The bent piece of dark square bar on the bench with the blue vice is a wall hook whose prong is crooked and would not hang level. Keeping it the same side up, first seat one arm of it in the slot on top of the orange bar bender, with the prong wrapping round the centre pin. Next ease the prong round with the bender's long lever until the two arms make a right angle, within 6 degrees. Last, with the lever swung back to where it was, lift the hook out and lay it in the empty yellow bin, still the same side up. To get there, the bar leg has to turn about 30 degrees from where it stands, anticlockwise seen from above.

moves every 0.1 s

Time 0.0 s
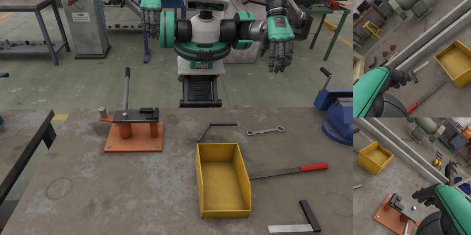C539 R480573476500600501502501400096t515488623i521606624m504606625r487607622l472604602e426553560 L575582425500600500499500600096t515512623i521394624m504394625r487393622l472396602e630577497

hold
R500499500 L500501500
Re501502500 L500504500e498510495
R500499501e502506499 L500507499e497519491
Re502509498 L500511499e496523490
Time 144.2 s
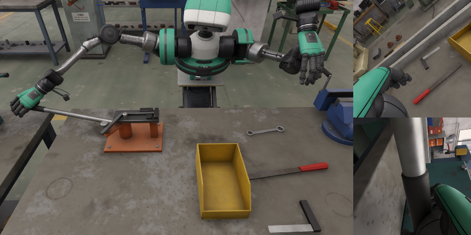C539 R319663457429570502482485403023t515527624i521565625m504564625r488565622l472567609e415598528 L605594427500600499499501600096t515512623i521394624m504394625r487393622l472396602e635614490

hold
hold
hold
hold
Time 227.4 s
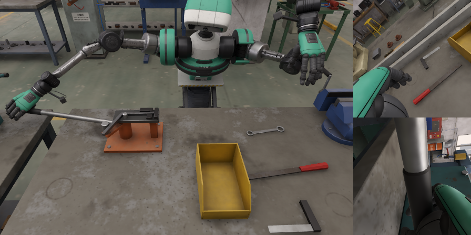C539 R317663452428569499486484402020t517529624i521564625m504565625r488565622l473567609e417601518 L605595426500600500499500600096t515512623i521394624m504394625r487393622l472396602e635614490

hold
hold
hold
hold
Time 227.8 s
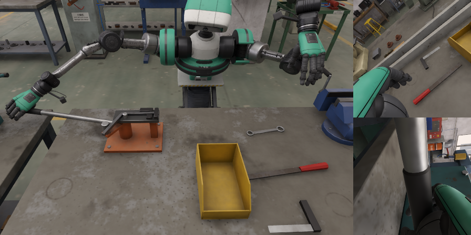C539 R317663452428569499486484402020t516529624i521564625m504565625r488565622l473567609e418601518 L605595426500600500499500600096t515512623i521394624m504394625r487393622l472396602e635614490

hold
hold
hold
hold
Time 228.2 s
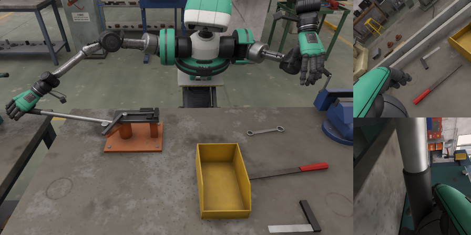C539 R317663451428569499486484402020t516530624i521564625m504565625r488565622l473567609e418601518 L605595426500600500499500600096t515512623i521394624m504394625r487393622l472396602e635614490

hold
hold
Rt499521494
hold
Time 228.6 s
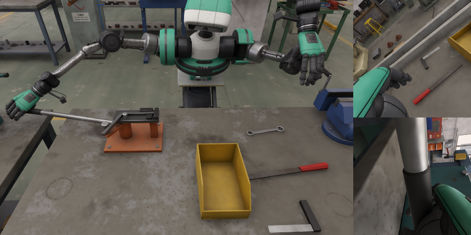C539 R317663451428569499486484402020t516530624i521564625m504565625r488565622l473567609e418601518 L605595426500600500499500600096t515512623i521394624m504394625r487393622l472396602e635614490

hold
hold
hold
R502501487t499520495
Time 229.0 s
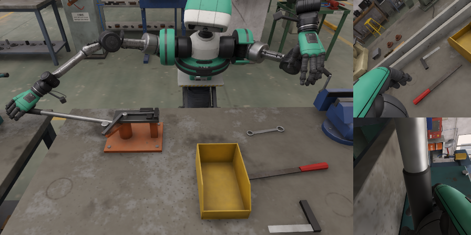C539 R317663451428569499486484402019t516530624i521564625m504565625r488565622l473567609e418601518 L605595426500600500499500600096t515512623i521394624m504394625r487393622l472396602e635614490

hold
hold
hold
Rt499520495
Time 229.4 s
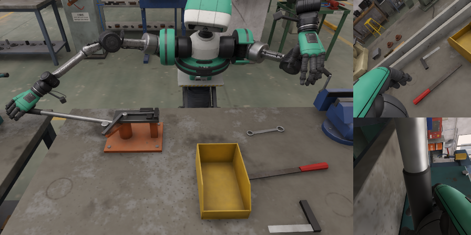C539 R317663451428569499486484402020t516530624i521564625m504565625r488565622l473567609e418601517 L605595426500600500499500600096t515512623i521394624m504394625r487393622l472396602e635614490

hold
hold
hold
hold
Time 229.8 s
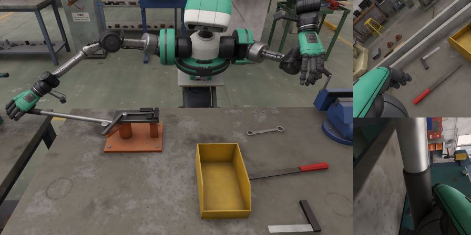C539 R317663451428569499486484402020t516529624i521564625m504565625r488565622l473567609e418601517 L605595426500600500499500600096t515512623i521394624m504394625r487393622l472396602e635614490

hold
Rt498520495
hold
hold
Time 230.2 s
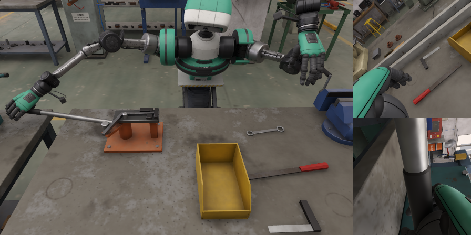C539 R317663451428569499486484402020t516529624i521564625m504565625r488565622l473567609e418601517 L605595426500600500499500600096t515512623i521394624m504394625r487393622l472396602e635614490

Rt499520495
hold
hold
hold
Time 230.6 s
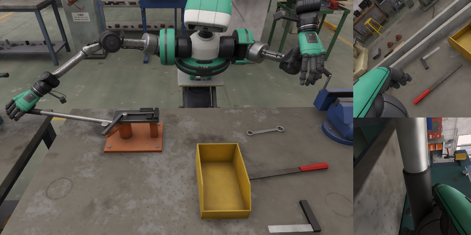C539 R317663451428569499486484402020t516529624i521564625m504565625r488565622l473567609e418601517 L605595426500600500499500600096t515512623i521394624m504394625r487393622l472396602e635614490

hold
R502500487t499519495
hold
hold
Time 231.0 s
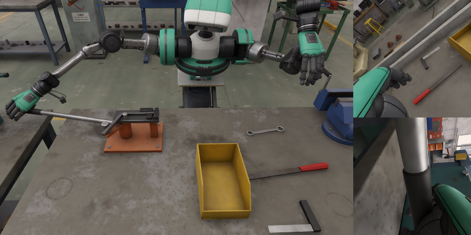C539 R317663451428569499486484402020t516529624i521564625m504565625r488565622l473567609e418601517 L605595426500600500499500600096t515512623i521394624m504394625r487393622l472396602e635614490

hold
hold
hold
hold
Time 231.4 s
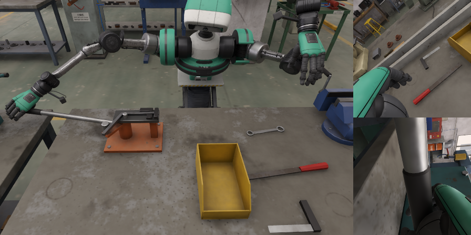C539 R317663451428569499486484402020t516529624i521564625m504565625r488565622l473567609e418601517 L605595426500600500499500600096t515512623i521394624m504394625r487393622l472396602e635614490

hold
hold
Rt499520495
hold
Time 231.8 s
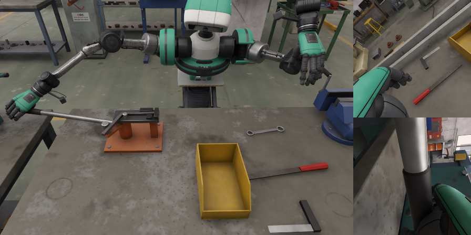C539 R317663451428569499486484402020t516529624i521564625m504565625r488565622l473567609e418601517 L605595426500600500499500600096t515512623i521394624m504394625r487393622l472396602e635614490

hold
hold
hold
hold
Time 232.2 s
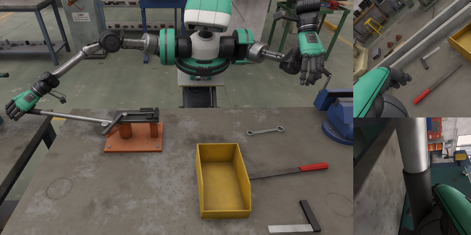C539 R317663451428569499486484402020t516529624i521564625m504565625r488565622l473567609e418601517 L605595426500600500499500600096t515512623i521394624m504394625r487393622l472396602e635614490

Rt498521495
hold
R502501487502502500500
hold
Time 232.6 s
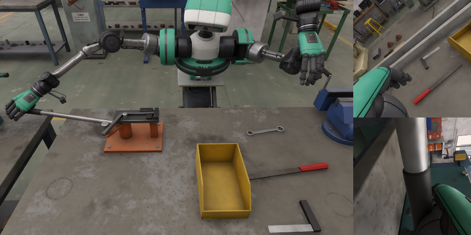C539 R317663451428569499487484402021t516528624i521564625m504565625r488565622l473567609e417602518 L605595426500600500499500600096t515512623i521394624m504394625r487393622l472396602e635614490

R502501488502503500500
Rt499522495
hold
hold
